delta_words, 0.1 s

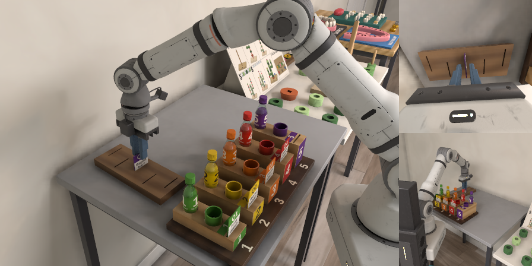R -154 567 778, 0 100 0, 79 0 -62, 18. Base. Camera 1417, 1 54 84, 100 -1 0

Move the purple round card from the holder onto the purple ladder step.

R down 12 tipaway 0
